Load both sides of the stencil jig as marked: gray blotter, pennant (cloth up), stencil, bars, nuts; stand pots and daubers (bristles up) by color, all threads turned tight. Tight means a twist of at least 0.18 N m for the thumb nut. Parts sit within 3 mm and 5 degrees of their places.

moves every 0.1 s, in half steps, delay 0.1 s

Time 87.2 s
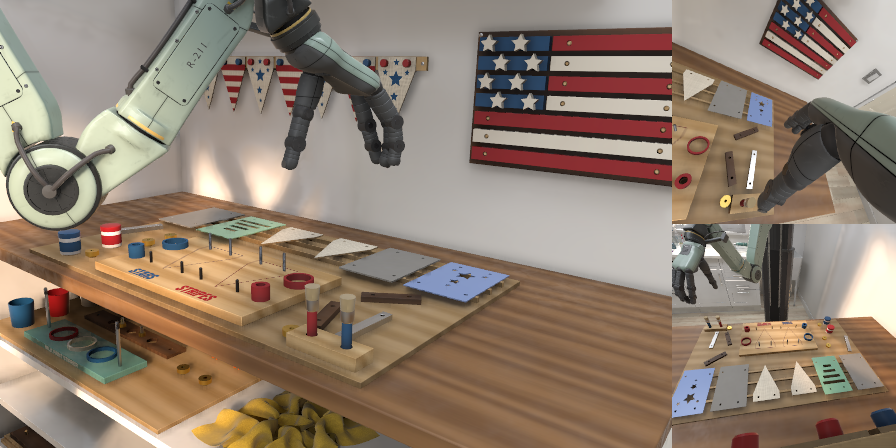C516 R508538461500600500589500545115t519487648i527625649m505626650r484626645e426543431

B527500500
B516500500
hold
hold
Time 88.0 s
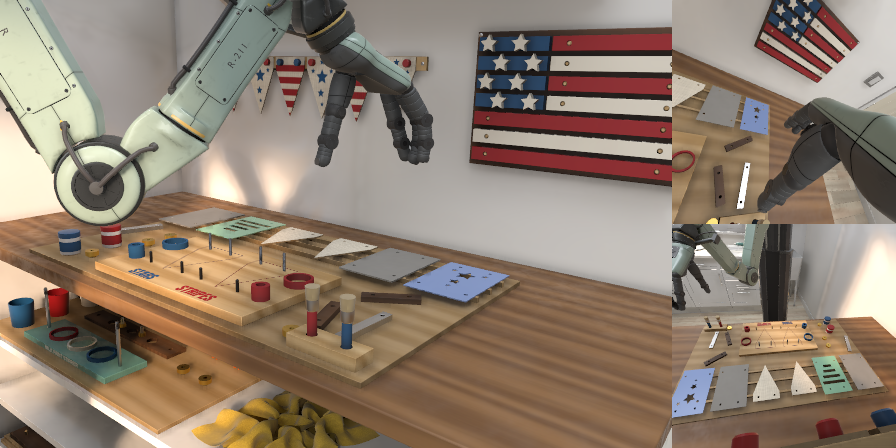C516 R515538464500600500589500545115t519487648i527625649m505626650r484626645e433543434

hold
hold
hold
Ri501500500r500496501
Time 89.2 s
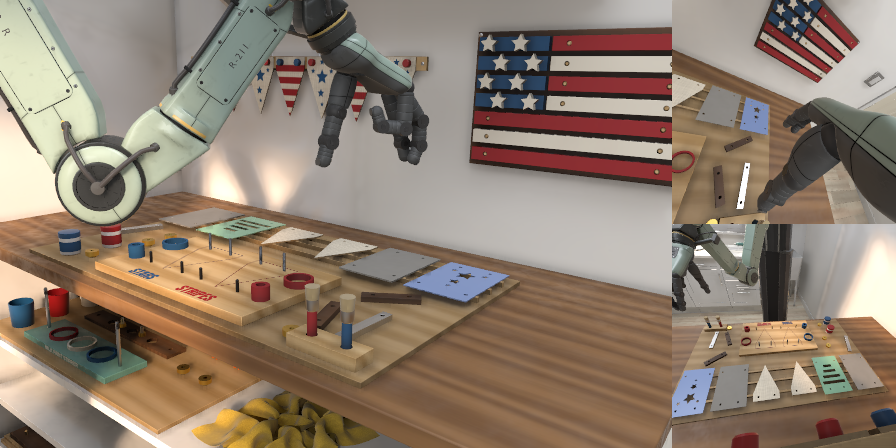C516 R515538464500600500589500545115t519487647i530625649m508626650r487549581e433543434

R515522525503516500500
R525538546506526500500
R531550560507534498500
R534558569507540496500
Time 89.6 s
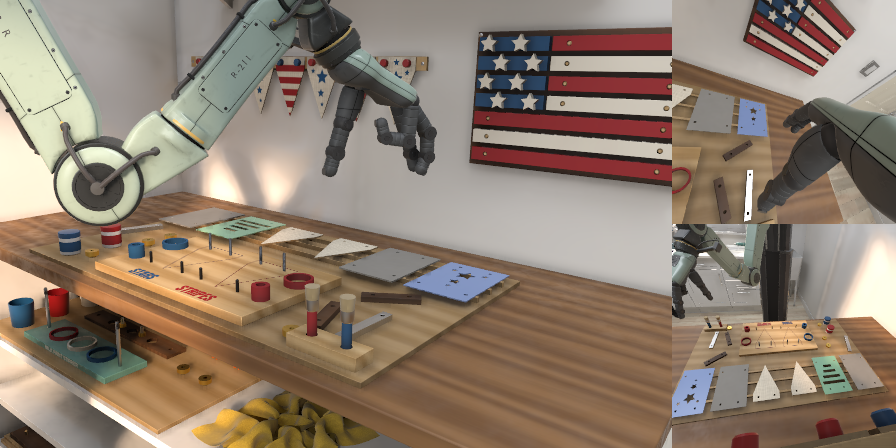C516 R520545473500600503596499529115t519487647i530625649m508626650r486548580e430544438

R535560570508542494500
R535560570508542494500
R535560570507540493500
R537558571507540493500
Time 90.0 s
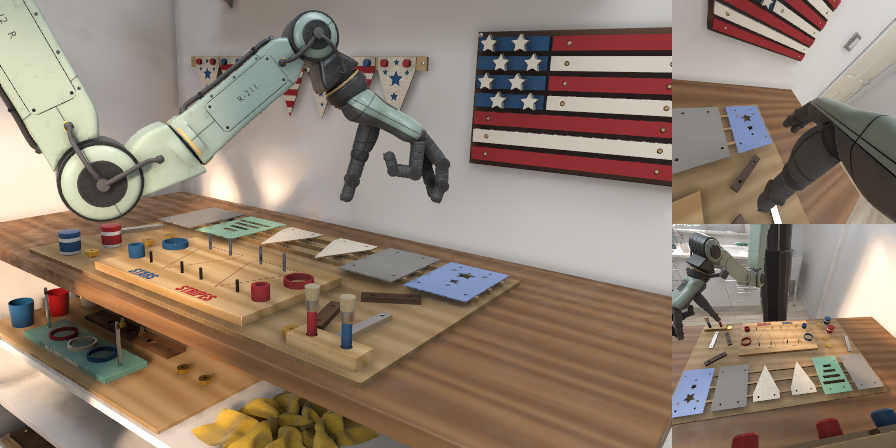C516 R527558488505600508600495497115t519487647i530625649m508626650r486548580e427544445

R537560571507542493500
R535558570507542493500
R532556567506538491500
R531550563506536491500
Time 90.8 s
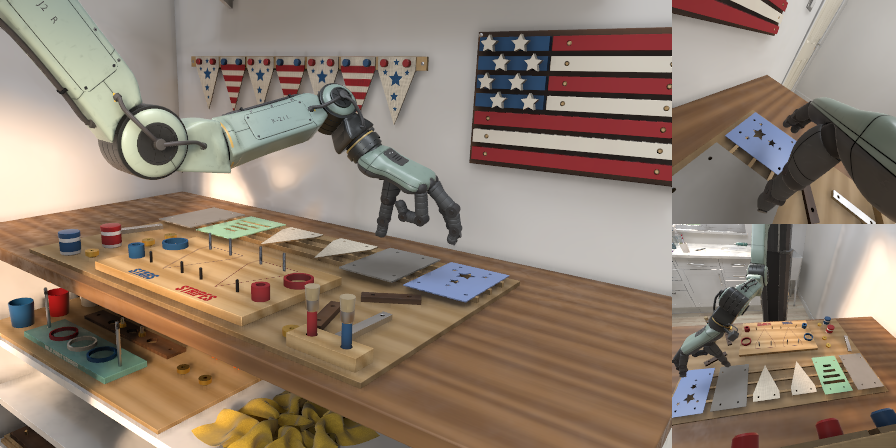C516 R541580515519598509584489446115t519487647i530625649m508626650r486548580e437532466

R518528536501520496500
R513522529501516496500
R507512515
R501502504500502500500
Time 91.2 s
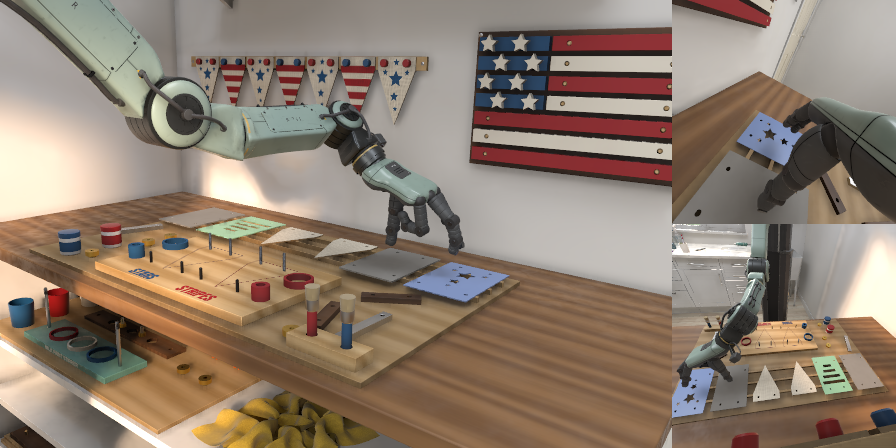C516 R544585521523597508576487437115t519487647i531625649m508626650r486548580e443525474

hold
hold
R500502500
R500510500e499510499
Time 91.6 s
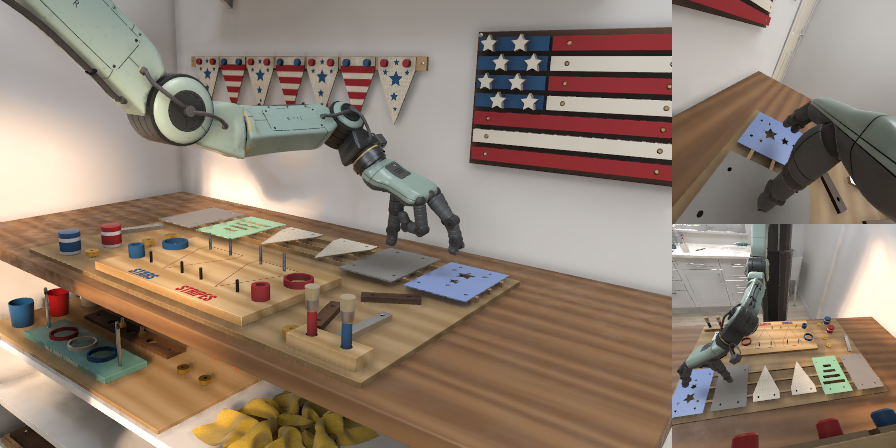C516 R544585521522597508576487437115t519487647i530625649m508626650r486548580e443524474

R500516500e499518499
R500514500e500516500
hold
hold
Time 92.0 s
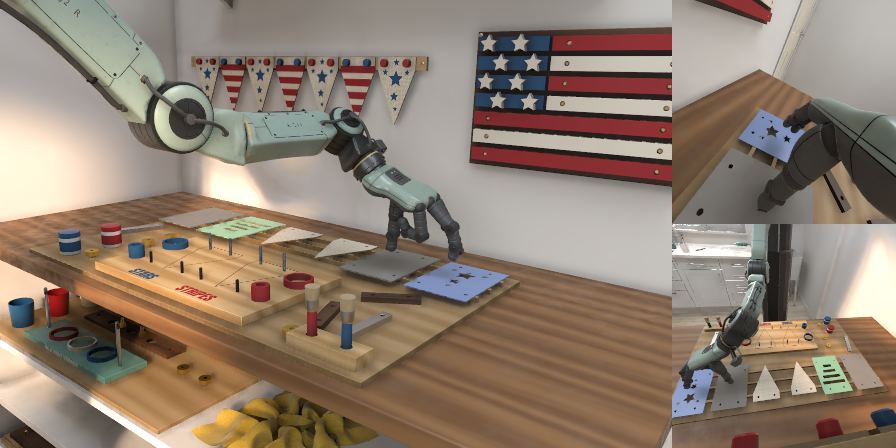C516 R544588521522597508576487437115t519487647i530625649m508626650r486548580e443527474

hold
hold
R500518494500502500500
R500534492
R498532493
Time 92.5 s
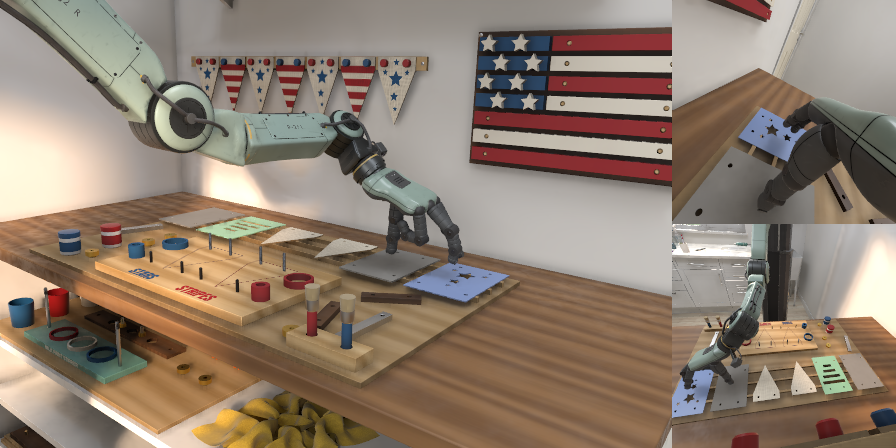C516 R544591520522597507576488436115t519487647i530625649m508626650r486548580e443527474

R499520496
R493510493
R487504488
R484504485
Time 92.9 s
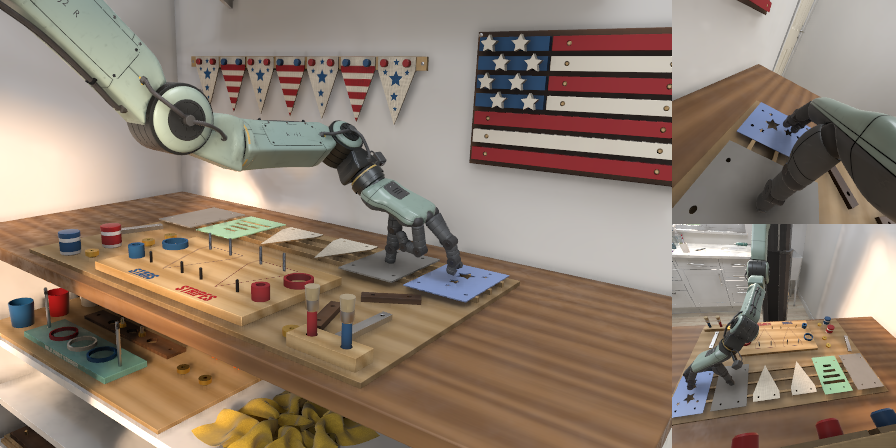C516 R543594518522597508576488436115t521487647i530625649m508626650r486548580e442529473

R483502483499500499500
R483502483t497501500
R484502485
R490498490
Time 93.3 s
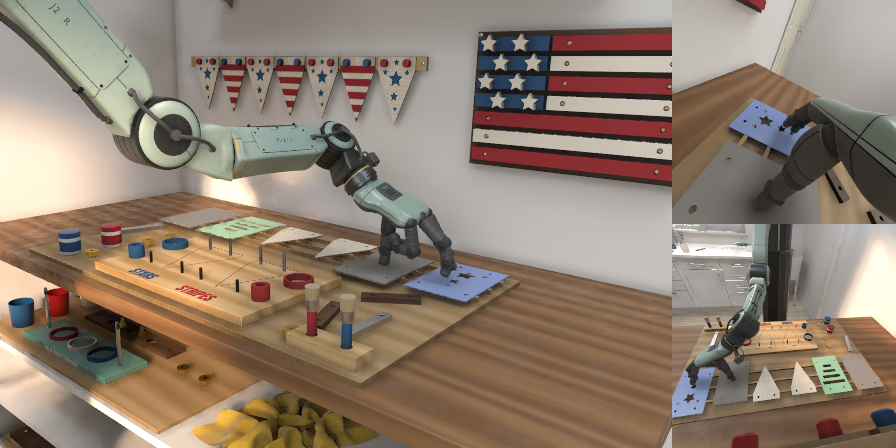C516 R540593515523597508576487436115t521487647i530625649m508626650r486548580e438533469

R494492497499500501500
R492488509496500507500t498500500
R483488520495500514500t500499500
R478492529495498520500t501500500
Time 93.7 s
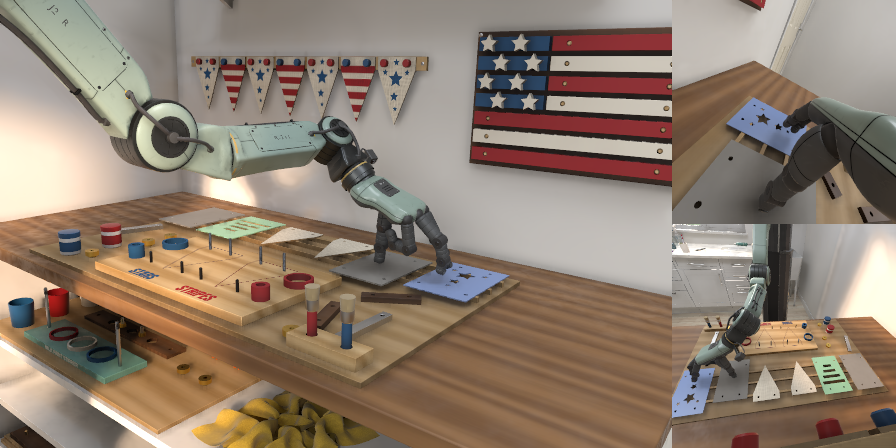C516 R537592517517598505576490436115t518487647i530625649m508626650r486548580e439532471

R474498533492498523500
R474504533492500523500
R472506532493500524500
R476506527493500521500
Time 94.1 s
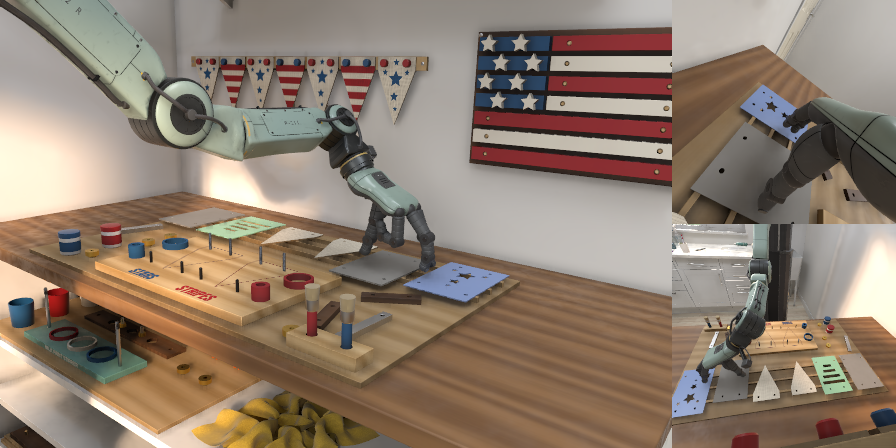C516 R530592523500600500578500437115t519487647i530625649m508626650r486548580e444523479

R482504522495500517500
R490502510
hold
hold
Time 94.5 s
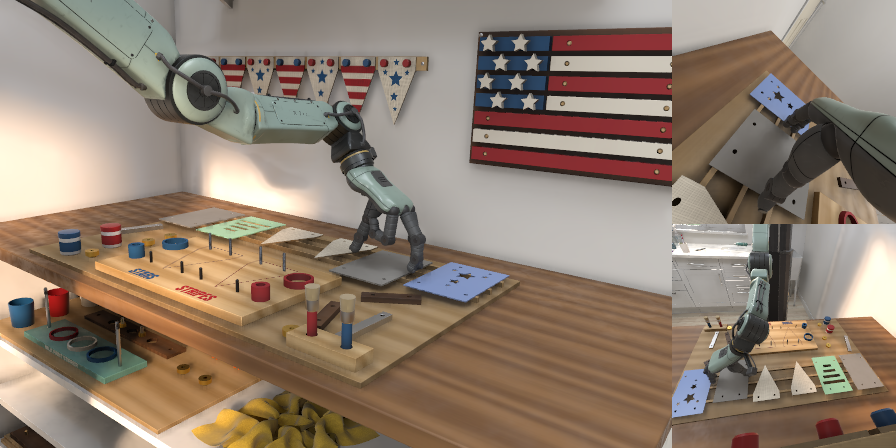C516 R527593526493600497577504437115t519487647i530625649m508626650r486548580e446518483

hold
R501510501
R503520503500500503500
R501518501
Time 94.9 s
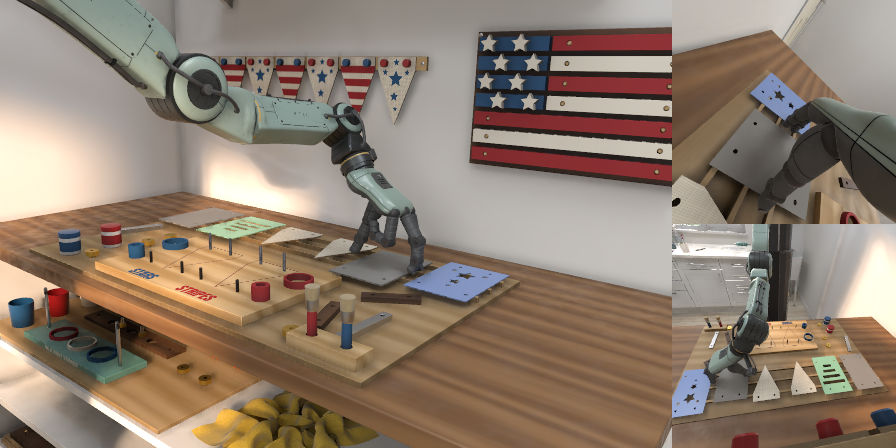C516 R528595526492600497577505437115t519487647i530625649m508626650r486548580e448516484

R500512500
R496506501
R496500504
R496502504499500496500
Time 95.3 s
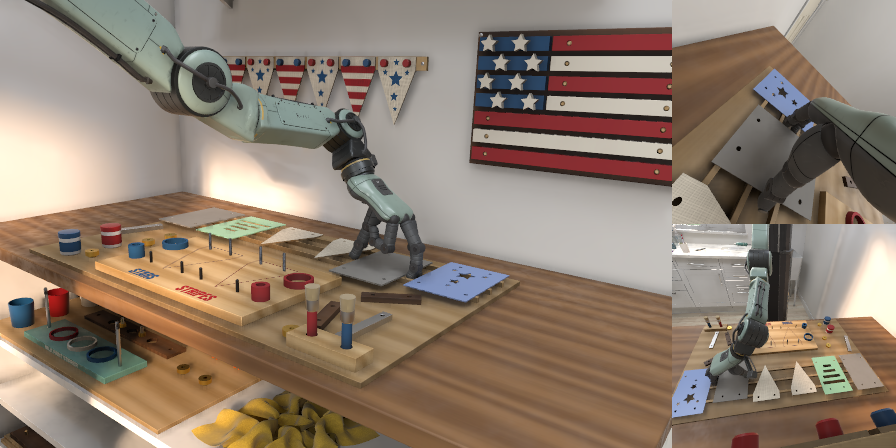C516 R527597527491600498577505437115t519487647i531625649m508626650r486548580e448515485

R497508503496498493500
R499510501494498494500
R500506500496500496500
R499504499
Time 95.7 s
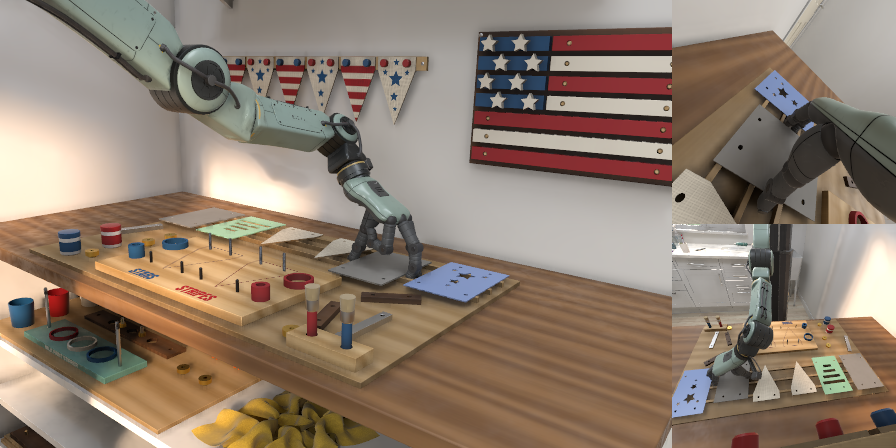C516 R527598527496600494578500437115t519486647i531625649m508626650r486548580e447513486

R499504499499500499500
Rt501501501
hold
Rt500503501i500497501m500498500
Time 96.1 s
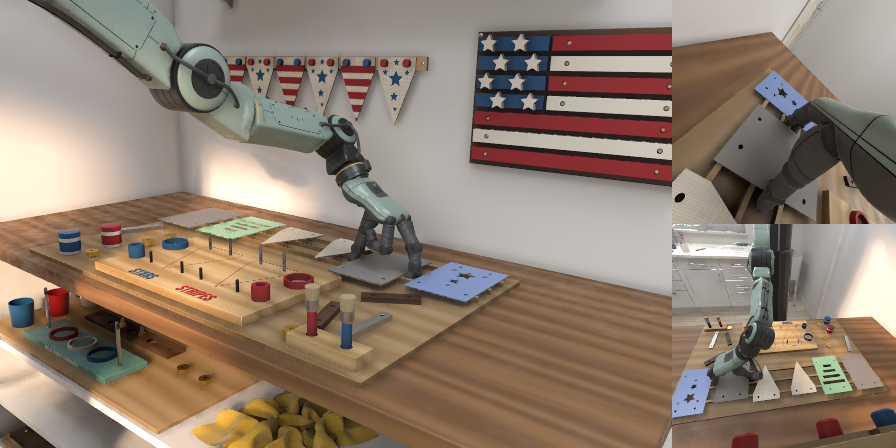C516 R527598527496600494578499437115t520486647i531626649m508626650r486548580e447514487

R500500500t500501500m500495500
R500498500
Rt500506502m500499500
R500498500t500511503i500496501m500499500r500500498
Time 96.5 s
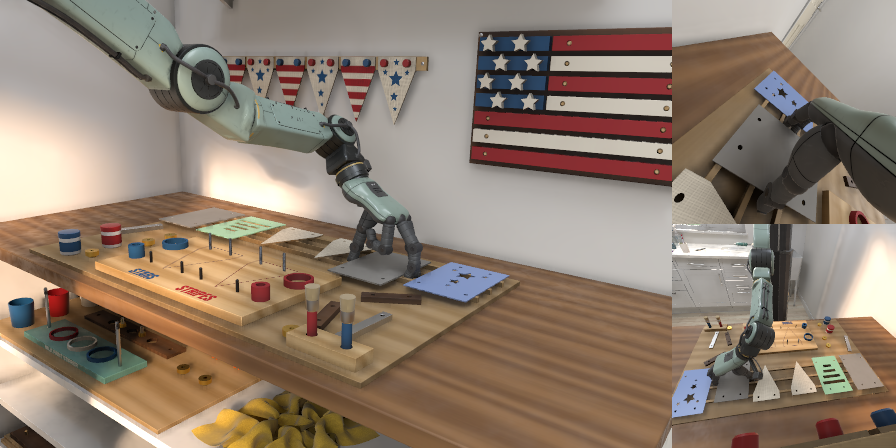C516 R527598527496600494578499437115t519486647i531624650m508623650r486548580e447514486

Rr500500496
R501498499
Rt500507502m500497501r500500496
hold
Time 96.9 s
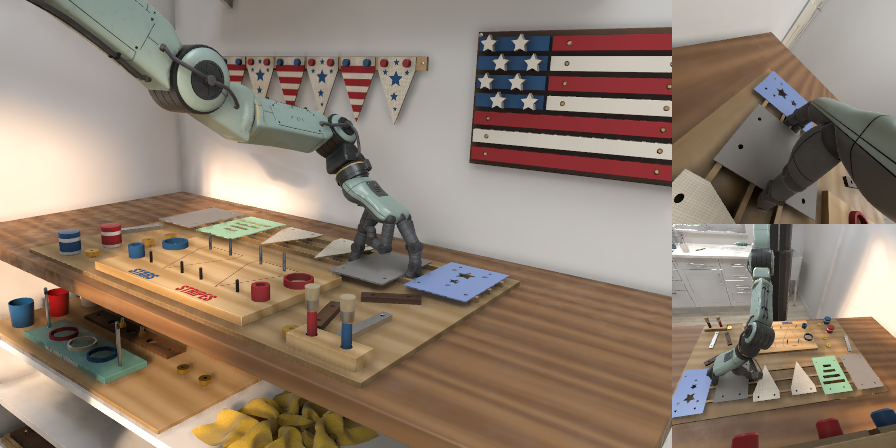C516 R527598527496600494578499437115t519488648i531625649m508624650r486548576e447514486

hold
Rr500501498
R500498500
hold
R500498500
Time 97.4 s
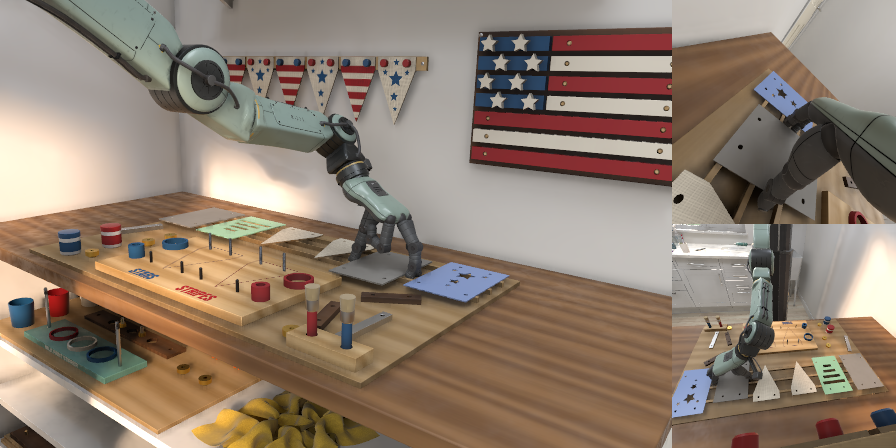C516 R527598527496600494578499437115t519488648i531624649m508624650r486549573e447514486

R500496500
R500492500
R500488500
R500482500
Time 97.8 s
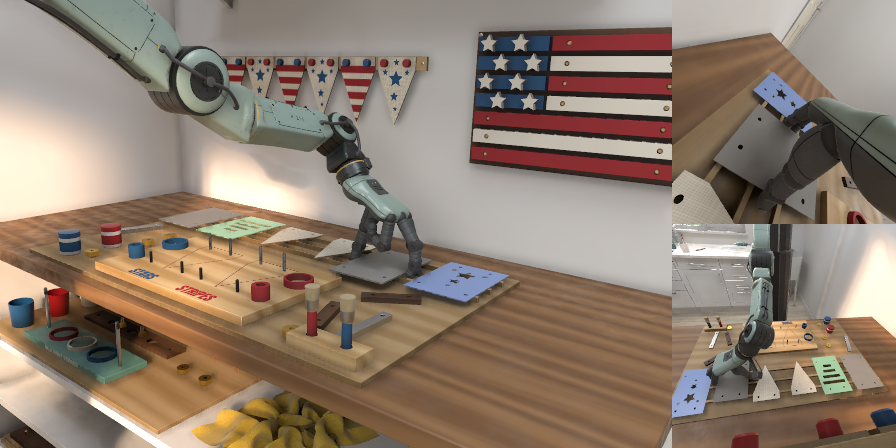C516 R527596527496600494578499437115t519488648i531624649m508624650r486549572e446515486

R500476500
R499472499
R499470499
R500480500
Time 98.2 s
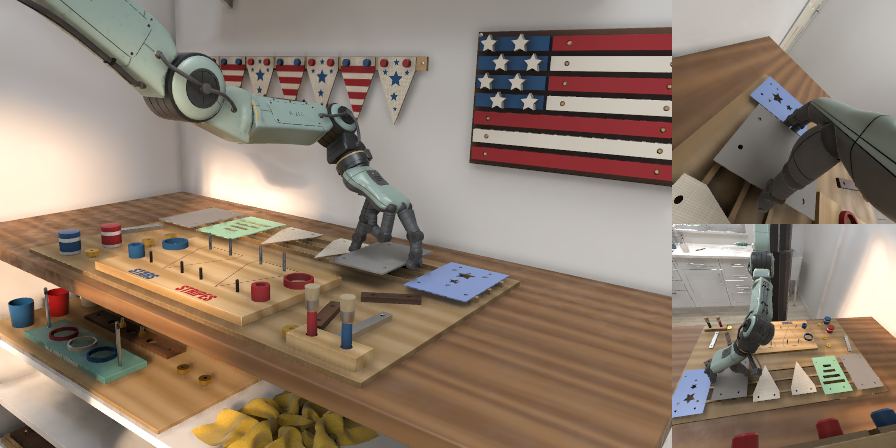C516 R527591527496600494578499437115t519488648i531624649m508624650r486549572e445518484

hold
R500500500
hold
R500498500
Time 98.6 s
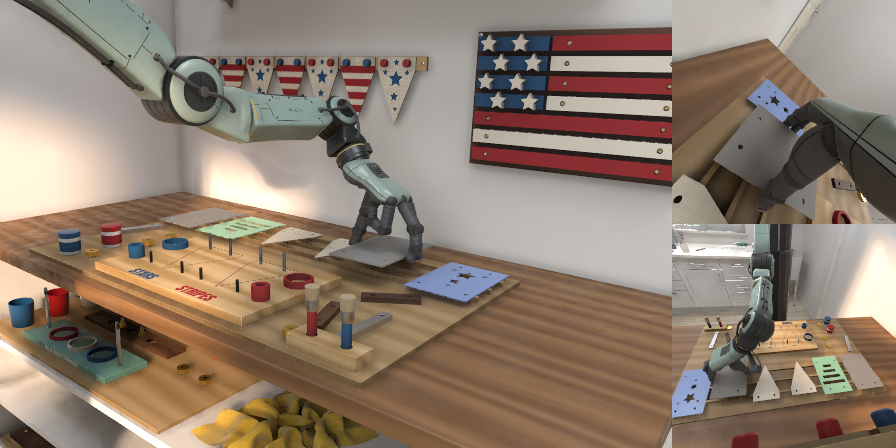C516 R527589527496600494578499437115t519488648i531624649m508624650r486549572e445518484

R500490500e499490499
R500476500e499476499
R500468500e500466500
R499472499e500470500
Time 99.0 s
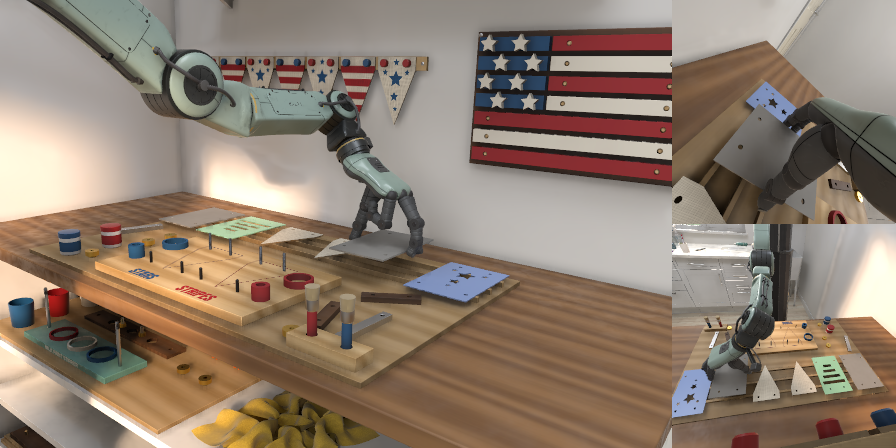C516 R527585527496600494578499437115t519488648i531624649m508624650r486549572e445514484

R500486500e500484500
Re500496500
R500500500
hold
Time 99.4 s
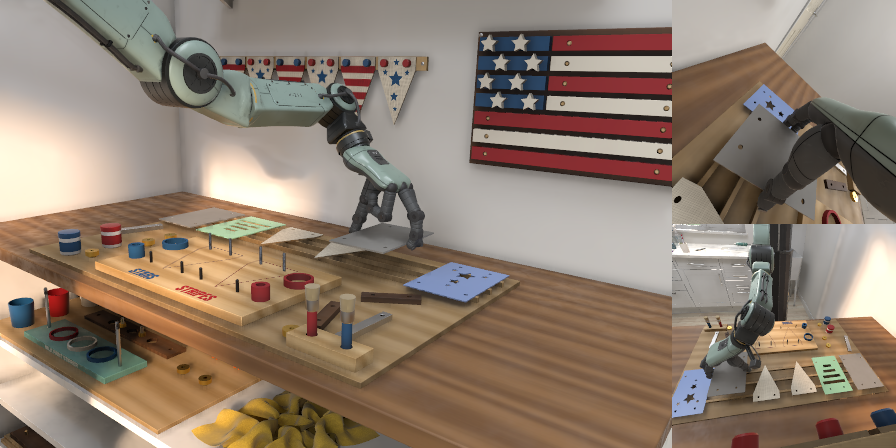C516 R527583527496600494578499437115t519488648i531624649m508624650r486549572e445512484

hold
R481492493501500499500
R463486487
R447484480501500499500
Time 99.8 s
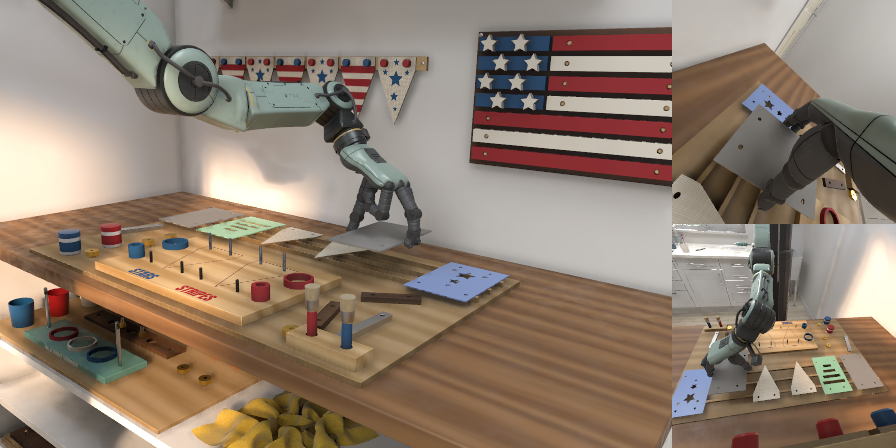C516 R523582525497600494578499437115t519488648i531624649m508624650r486549572e441518481

R440482478
R433484477503500500500
R423490473
R412496468501500499500
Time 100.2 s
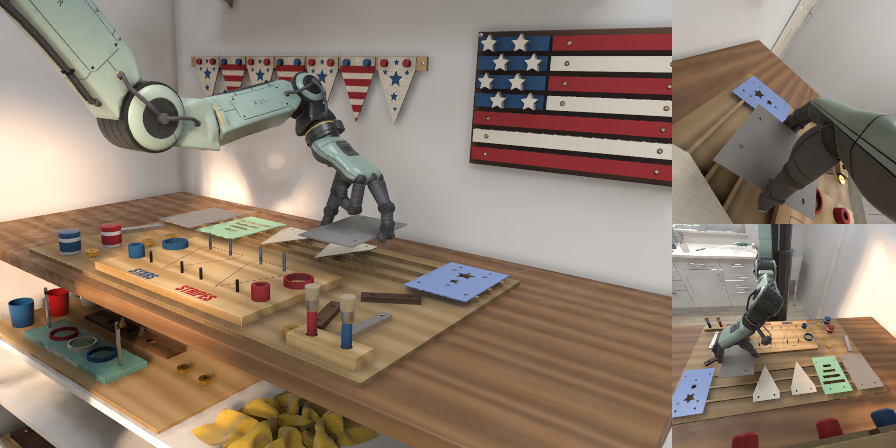C516 R509578520498600497578499437115t519488648i531624649m508624650r486549572e429530472

R405498466503500497500
R402498464
R402502464503502500500
R403508465503502500500t501507502i499494502
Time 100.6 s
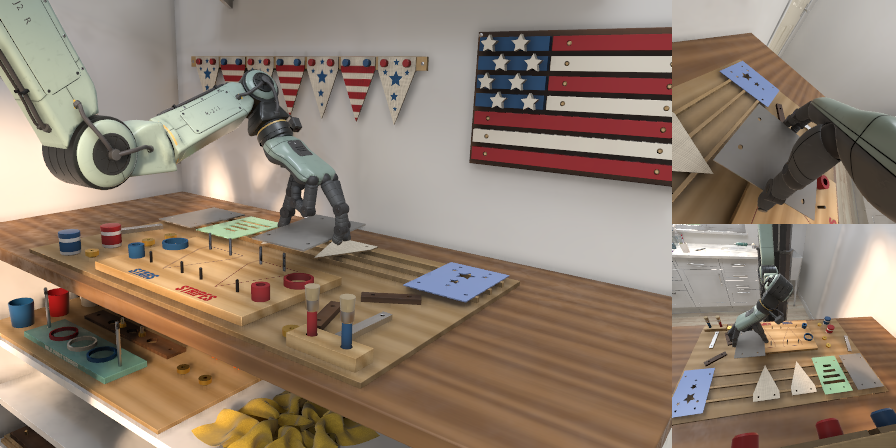C516 R488578512501600499578499437115t519488648i531624649m508624650r486549572e414541460

R407518466503500500500
R412530468
R425532472500500500500
R440530478500500500500
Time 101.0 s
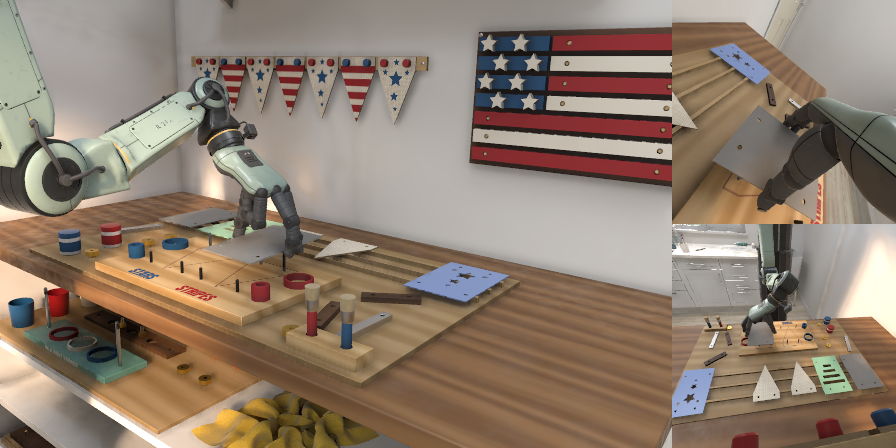C516 R469583505502600501578499437115t520488648i530624650m508624650r486549572e402546447

R466522489501500501500
R489512497
R500506500
R501506499
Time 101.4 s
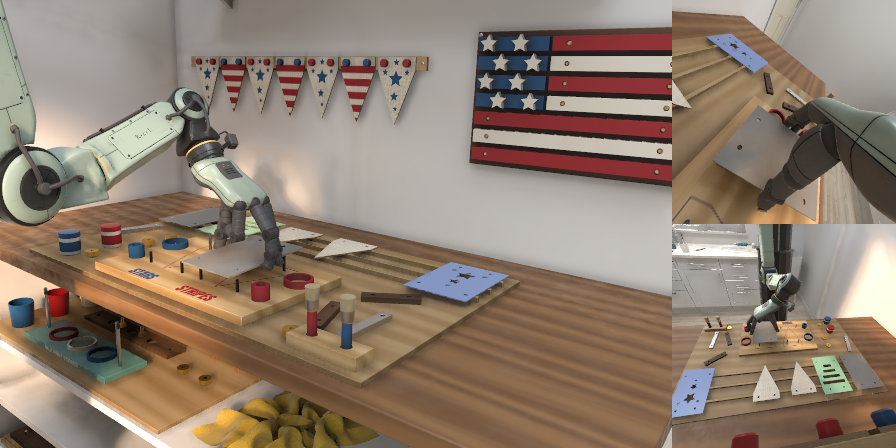C516 R465586504501600502578500437115t520488648i530624650m508624650r486549572e400547443

hold
hold
hold
R499502499503500497500
R499506499506500494500t499507502i500495501
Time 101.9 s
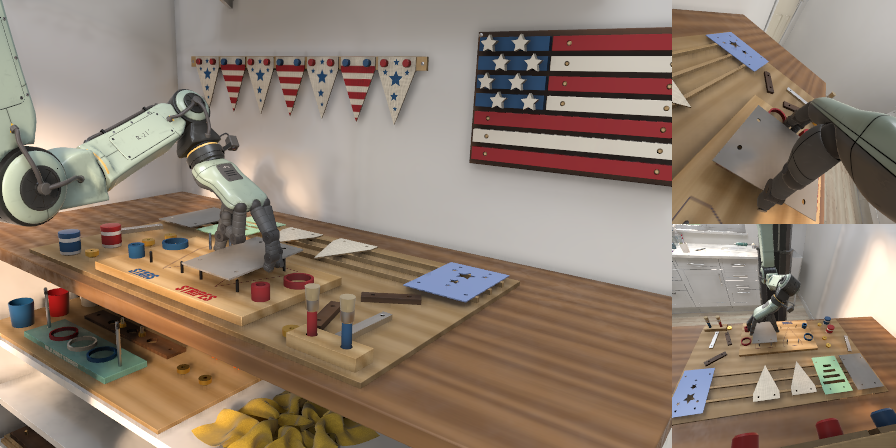C516 R465587504502600502578500437115t520488648i530624650m508624650r486549572e400547443

R499508499
R500506500
R500508500
R500508500
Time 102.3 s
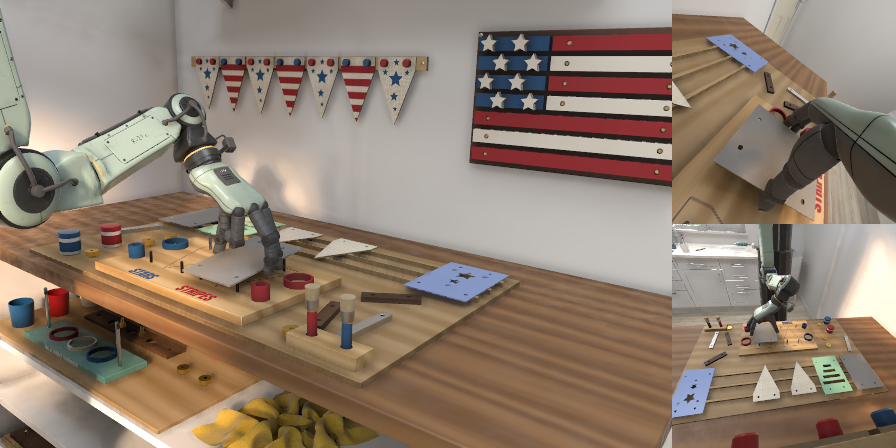C516 R465589504504600504578500437115t519487648i530624649m508624650r486549572e399548441

R500508500
R500510500
hold
hold
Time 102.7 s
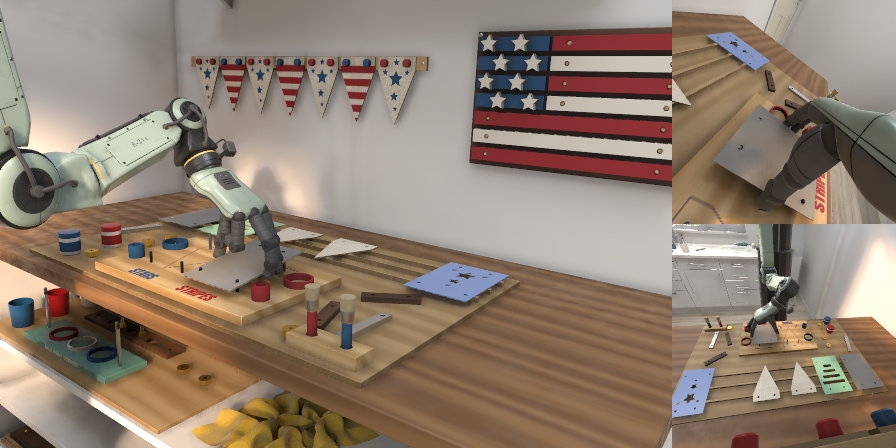C516 R465591504504600504578500437115t519487648i530624649m508624650r486549572e399548441

hold
R500496500
R500490500
R500484500
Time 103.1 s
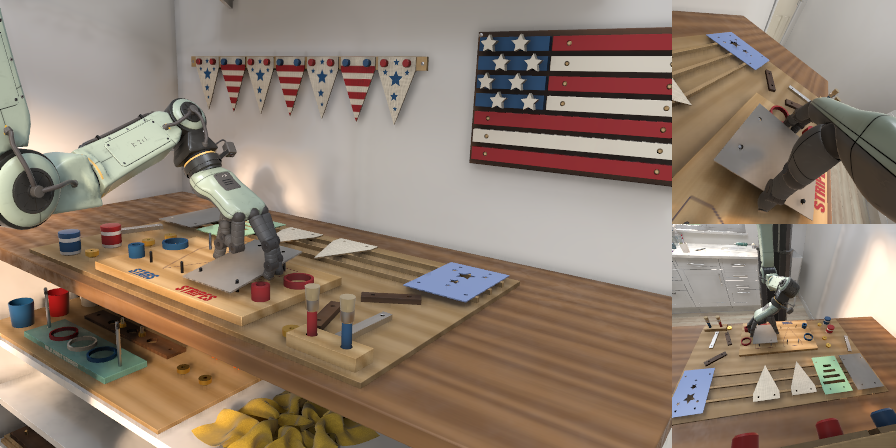C516 R465590504504600504578500437115t519487648i530624649m508624650r486549572e399548441

R500484500
R500490500
hold
hold
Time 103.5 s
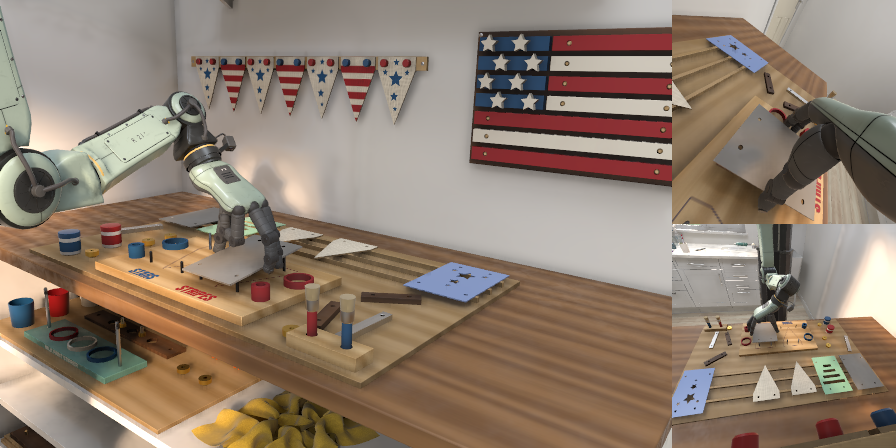C516 R465587504504600504578500437115t519487648i530624649m508624650r486549572e399548441

R501500501496500501500
R503502503492500506500
R503504503
R500506500
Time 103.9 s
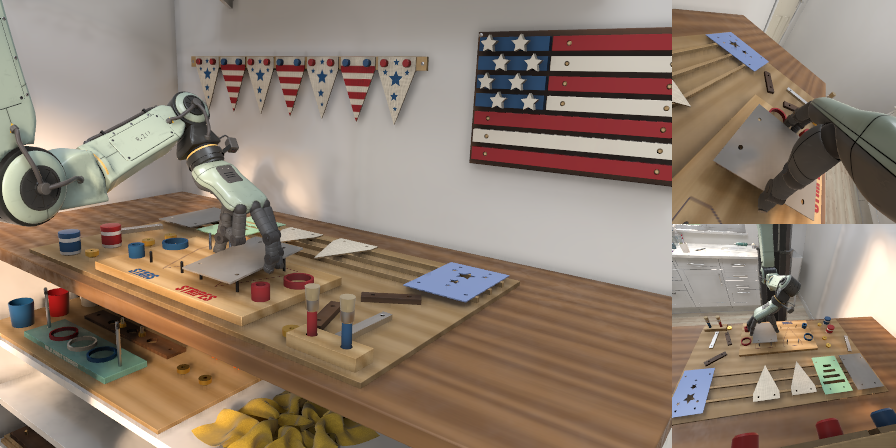C516 R465588504501600501578499437115t519487648i530624649m508624650r486549572e400547444

R500508497t501508502
R501508499
R500508500
R499510501
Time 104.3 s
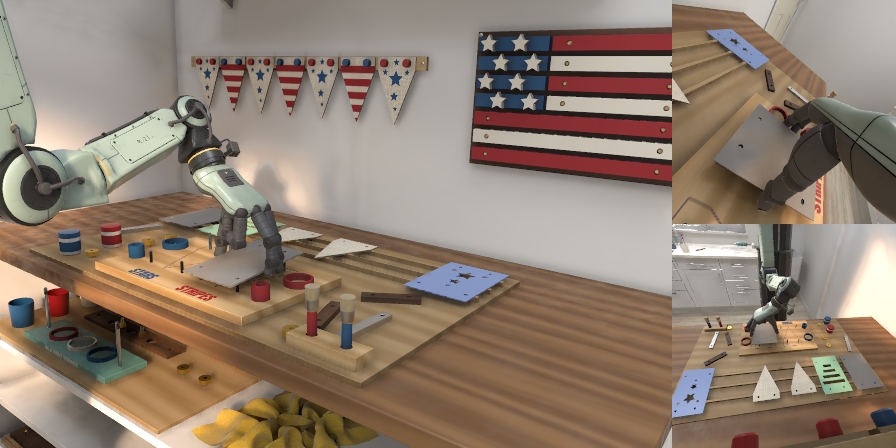C516 R465590504501600501578499437115t520488648i530624649m508624650r486549572e400547444

hold
hold
R501500499
hold
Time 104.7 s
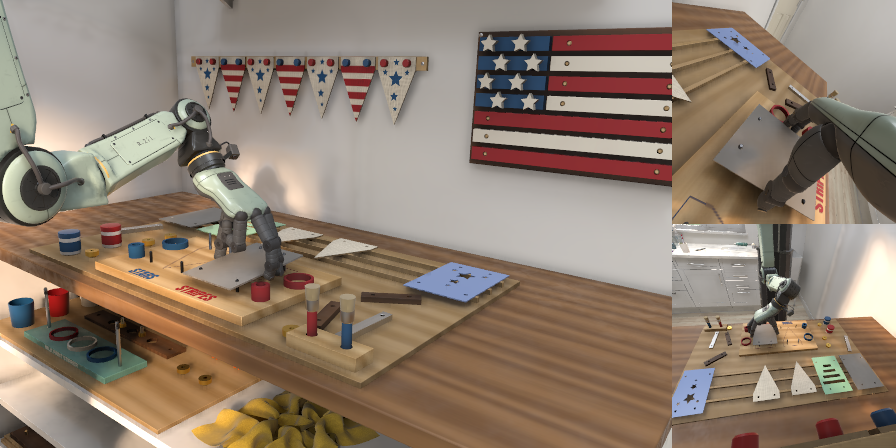C516 R465591504501600501578499437115t520488648i530624649m508624650r486549572e400547443

R500500500
hold
R500502500499500501500
R500506500497500503500
R501508501496500501500
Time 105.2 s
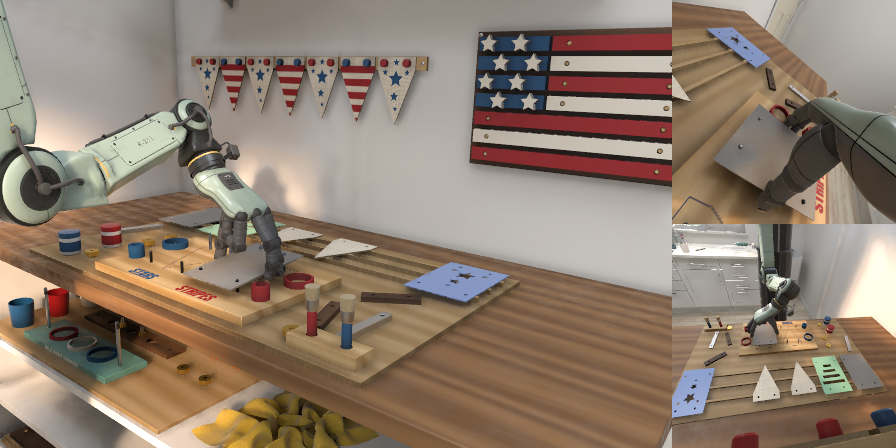C516 R465591504500600500578500437115t520488648i530624649m508624650r486549572e400547444

R501508501494500503500
R501508501496500504500
R501508501497500503500
Rt500504501i500498501m500499500
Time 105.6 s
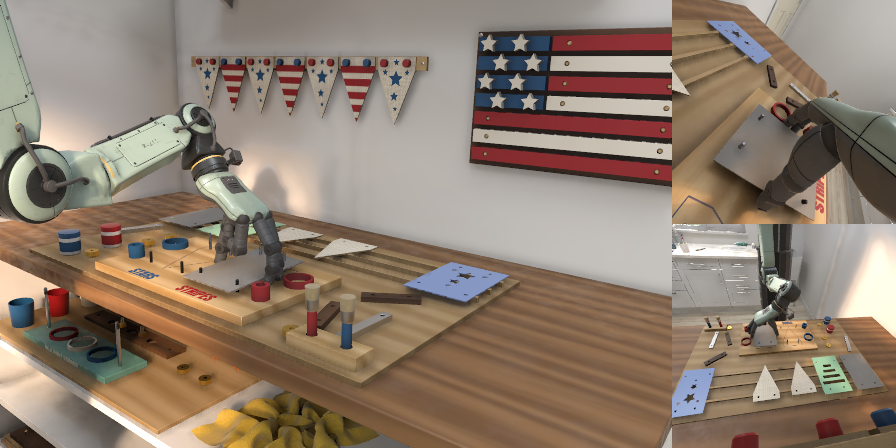C516 R465593504498600497578499437115t520488648i530624649m508624650r486549572e401547446

R500502500499500501500t500501500i501500500m500501500
Rt500499500i500501500
hold
Ri500502500
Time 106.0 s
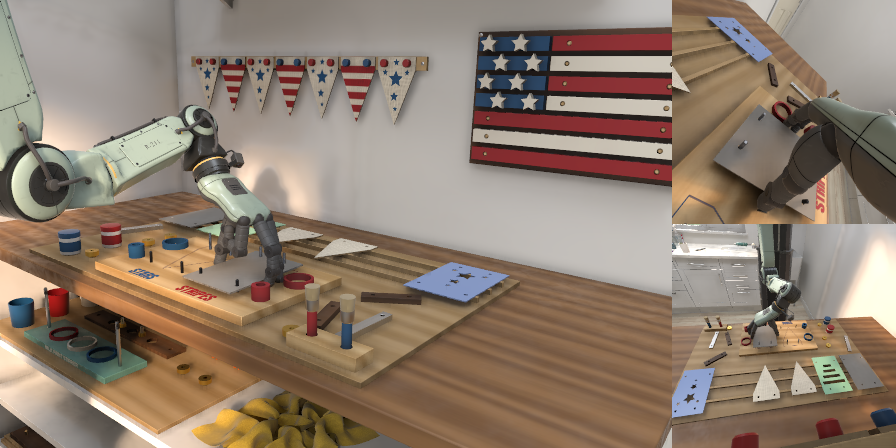C516 R465594504497600496578499437115t519486647i530624649m508625650r486549572e401547446

Rt500499500i500502499
Rt500498500i500504499
Ri501505498
hold
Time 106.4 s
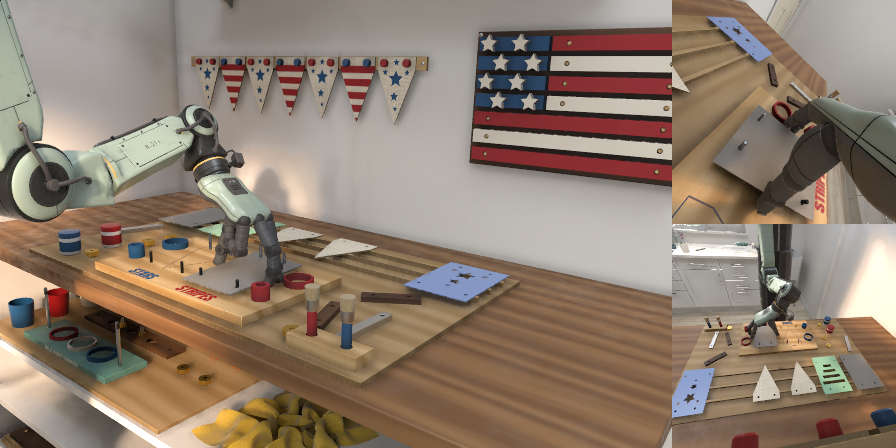C516 R465594504497600496578499437115t519484647i530625649m508625650r486549572e401547446

Ri501505498
Ri501505498
Ri501505498
hold
Ri501504499
R496486513500490500500
R488464533499476499500i501505498
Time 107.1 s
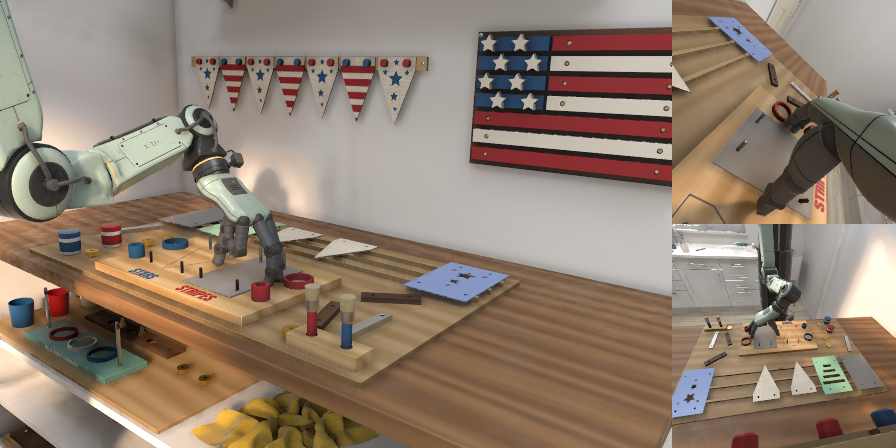C516 R465593504497600495578499438115t519484646i530626649m508625650r486549572e401547446

R478444551497462500500i501504498
R471436564497454500500t500501501i500499501m500501500r500499503
R466440573497448500500t500502501i500497502r500499505
R463452578496444499500t500502501i500496502r500500505
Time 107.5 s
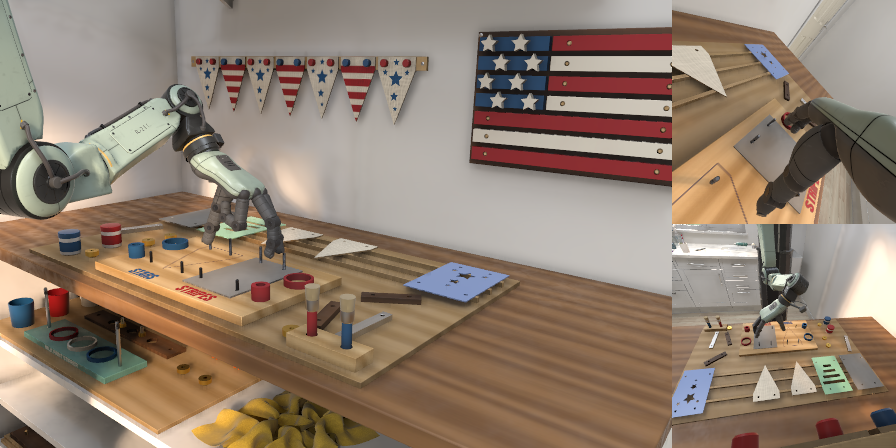C516 R460581516500600493593498464115t519485647i531629647m508625650r486549574e400546450

R462464580497442497500r500500504
R463470581499442499500
R462474583499442499500i500499500
R462474583499442499500t500501500
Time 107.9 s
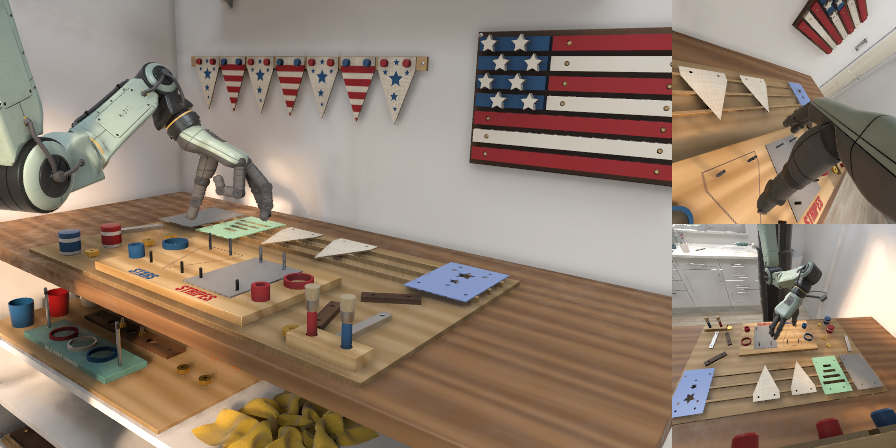C516 R452573534505599491600496507115t519486647i531626649m508625650r486548579e398545454

R462474580499440499500
R463474581500440500500
R463474581501442499500
R462474580501442499500
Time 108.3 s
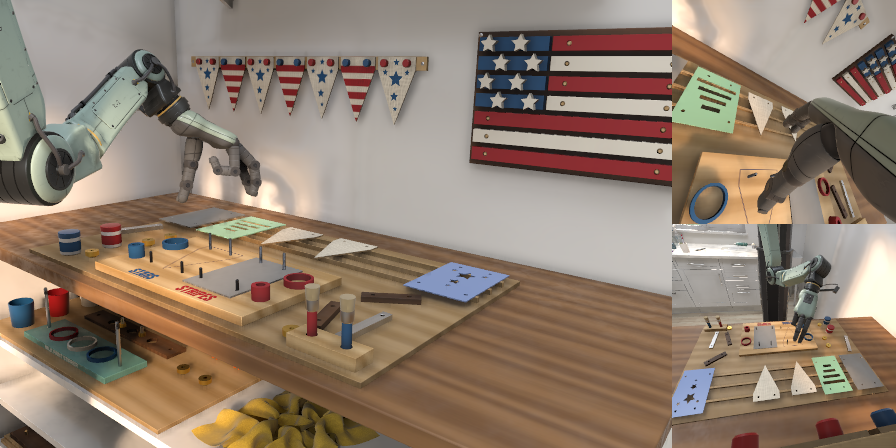C516 R443567552511599492586495550115t519487647i531625649m508625650r486548579e398543459

R462474580501440499500
R463474581501440499500
R465474580503442497500
R463474578503442497500
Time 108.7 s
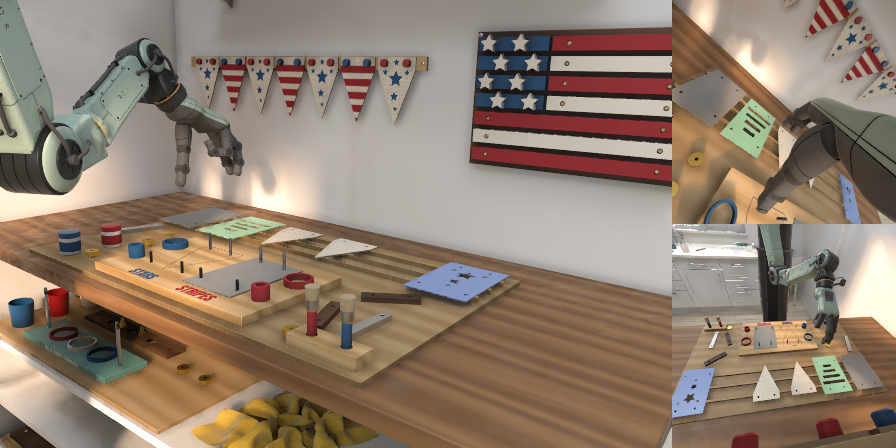C516 R435561570516599497556494583115t519487647i531625649m508625650r486548579e399540467

R463476578501442499500
R465474580503442500500
R465474580503440500500
R465474580503440500500
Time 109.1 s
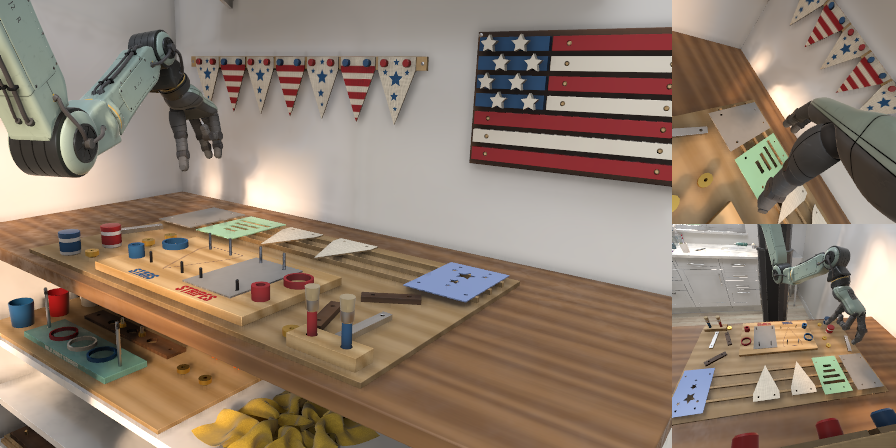C516 R426556587518598505514492599115t519487647i531625649m508625650r486548579e402534478

R466474578504442501500
R467472580504442501500
R469474576506444500500
R470474571504446501500
